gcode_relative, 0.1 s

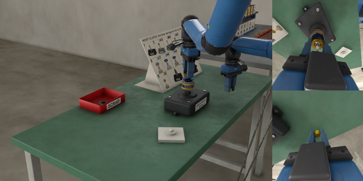R 519 -224 56, 0 0 -100, 0 -100 0, 21. L 562 1 164, 0 0 -100, -94 33 0, 41. Base. Camera -528 917 650, 80 -47 -37, -51 -86 -1

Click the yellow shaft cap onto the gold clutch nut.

T1 G91 G1 X0.0 Y0.0 Z0.0 A0.0 B0.0 C0.0 S0.0
T2 G91 G1 X-0.6 Y0.1 Z-0.1 A-0.1 B0.0 C-11.9 S0.9
